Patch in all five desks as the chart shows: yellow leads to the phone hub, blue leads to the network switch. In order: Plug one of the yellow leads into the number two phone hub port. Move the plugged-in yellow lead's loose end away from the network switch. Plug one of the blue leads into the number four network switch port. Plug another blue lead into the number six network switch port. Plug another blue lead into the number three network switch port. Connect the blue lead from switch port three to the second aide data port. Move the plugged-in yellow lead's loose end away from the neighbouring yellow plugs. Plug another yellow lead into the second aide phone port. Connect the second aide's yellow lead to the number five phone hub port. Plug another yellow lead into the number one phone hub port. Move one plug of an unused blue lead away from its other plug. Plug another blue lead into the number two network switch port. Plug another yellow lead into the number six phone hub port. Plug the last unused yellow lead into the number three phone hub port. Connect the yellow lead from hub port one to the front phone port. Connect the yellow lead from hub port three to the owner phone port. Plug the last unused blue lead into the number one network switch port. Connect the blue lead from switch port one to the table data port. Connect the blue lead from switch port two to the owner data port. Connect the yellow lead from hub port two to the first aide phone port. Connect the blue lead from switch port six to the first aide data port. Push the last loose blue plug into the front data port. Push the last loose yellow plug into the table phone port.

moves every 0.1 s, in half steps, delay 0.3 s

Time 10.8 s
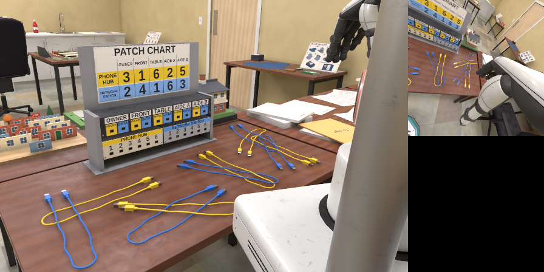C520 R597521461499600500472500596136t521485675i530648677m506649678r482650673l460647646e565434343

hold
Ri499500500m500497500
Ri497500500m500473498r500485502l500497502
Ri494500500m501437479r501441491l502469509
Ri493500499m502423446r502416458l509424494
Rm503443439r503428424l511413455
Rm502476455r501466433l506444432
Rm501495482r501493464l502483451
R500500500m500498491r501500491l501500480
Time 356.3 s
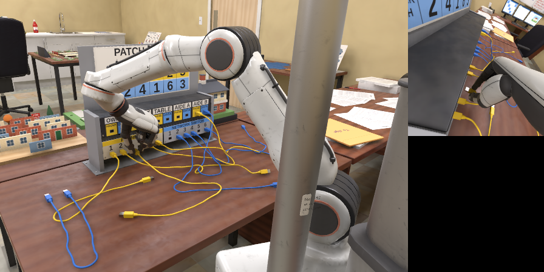C520 R446605500485597521584501554002t521547677i523578679m509564589r486562579l469559572e516515415

R497498505
R497496503
R500496502
R500498502
hold
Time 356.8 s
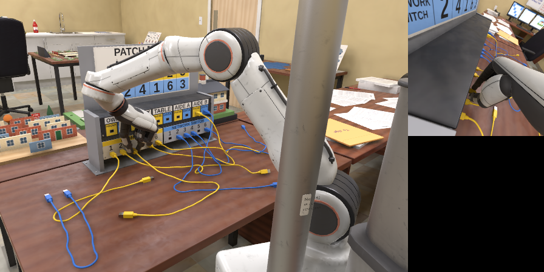C520 R444605503485597520581501559002t520547677i523578679m509564589r486562579l469559572e515516416

hold
Rt503514496i503485494
Rt503516495i503482493r500499500
Rt503521493i504478491m500500501
R500496502500504500500t504528491i505472488
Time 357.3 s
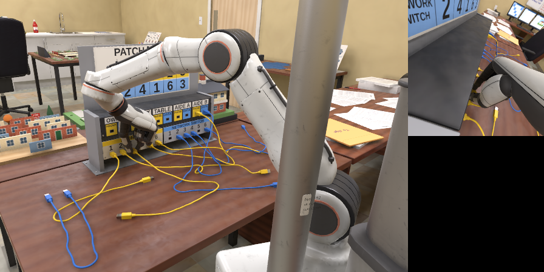C520 R444605503485597520581501559002t520547677i523578679m509564589r486562579l469559572e515516416

R497496503500508500500t504526491i505473488
R495498505502508500500t505528491i505471488
R495498505501506502500t506530489i506468485m500500499
R498498501506502508500
R503498497514500512500
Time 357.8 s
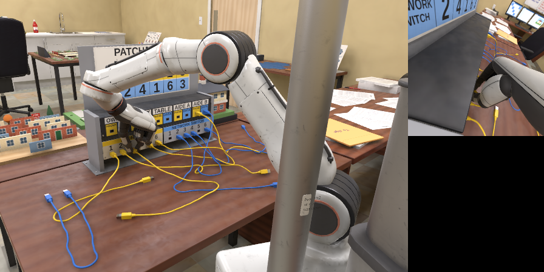C520 R443605504486597520583501556001t518549677i523577678m509564590r486561580l469559572e513518417

R503498495517500515500t507529490i505469486
R503498495515500514500
R501498496510500509500
hold
hold
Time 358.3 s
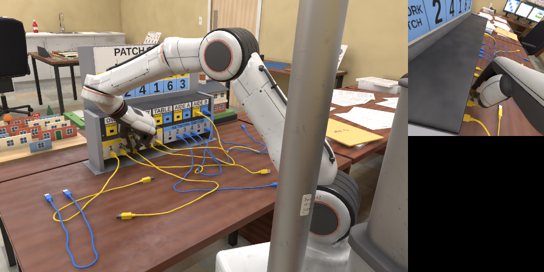C520 R443605504477592531584503554000t518549676i524578679m509564589r486561580l469559572e517514414

hold
R504498499t504515496i503484494
R507498498t500499500i500499500
Ri500501500
R505498497t499499500i499502500
R508500494500496500500t500499500i500502500
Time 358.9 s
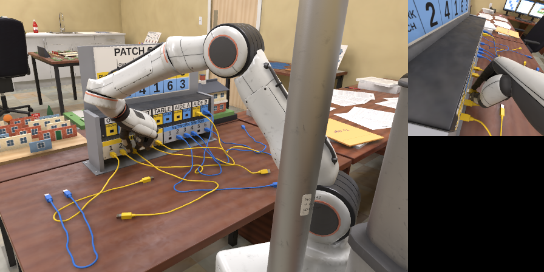C520 R443605504476591532584503554002t519548677i524578679m509564589r486561580l469559572e517513413

R511502488502492499500t500498500i500502500
R512502486502490499500t501493499i499510499m500499506r500497504l501498504
R512502486500490498500t502494499i498509499r500496505l500498504
R511502488500490498500t502498500i498506500m500498511r500498509l501497508
R509502488502490500500t502502500i499501500m500500506r500499506l500499505
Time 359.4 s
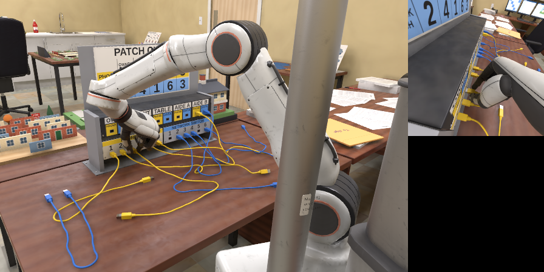C520 R445606502475591532581502559007t519545677i523582679m509564590r486560580l469559573e520511411

Rm499501506l501499503
R503498497500498500500m499500503r500500503l501500502
R502498499m500500503r500500503l501500502
Rm500500503r500500503l501500502
Rt500501501i500497500m500500504r500500503l500499503
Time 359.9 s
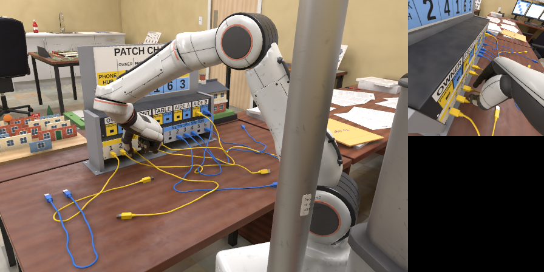C520 R446607500473591531577501564011t521544676i522589678m509563600r486557589l469556580e523508409

Rt500503500i500495500
Rt500504500i500495500
Rt500505500i501495500l501500501
Rt500504500i501495500
Rt500504500i501495500
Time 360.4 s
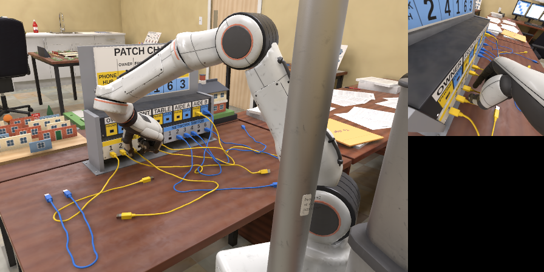C520 R446607500473591531577501564007t521545677i522585678m509562605r486557593l469555584e523508409

Rt500504500i500495500
Rt499504500i500495500
Rt500504500i501494500
Rt500501499i500497499
Rt501517494i503482493m500500498r500500498l500501498
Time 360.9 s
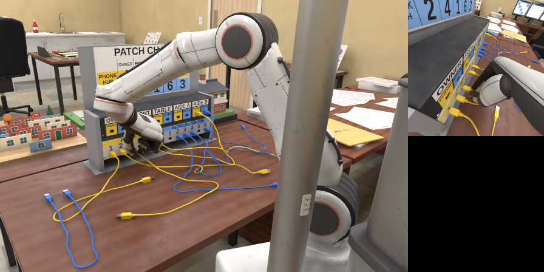C520 R447607500474591531577501564000t521552677i523578679m509562605r486557594l470555585e523508409

Rt503533487i506465484m500499495r500500496l501500496
Rt505546480i508458477r500500496l501501496
R496498499m500500495r500500496l501501496
R494496500i508457477m500500495r500500496l501501496
R493494502r500500496
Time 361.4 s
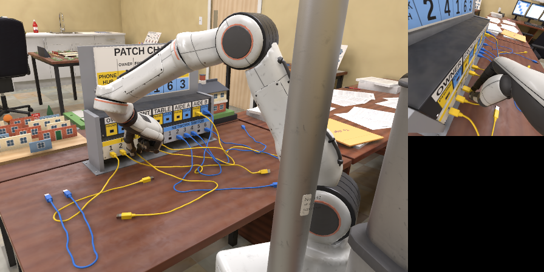C520 R447607500474591531577501564000t522554676i524575679m509561601r486557590l470556581e523508409

R490494506m500500496r500501496l500501497
R490494508m500500496r500501496l500501497
R488494507
R487494509m500500496r499501496l500501497
R485494511
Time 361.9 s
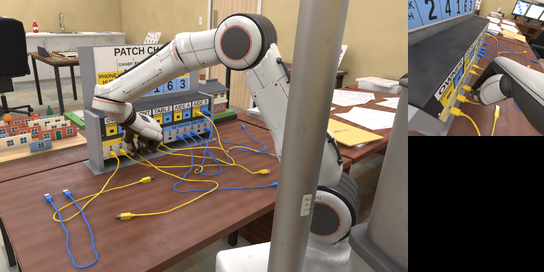C520 R446607500474592531577501563000t521555676i523576679m509562595r486558584l470557576e522509410

R487496511m500501497r499501497
R485494511m500502498r500502498l500501499
R483494512
R480496514
hold
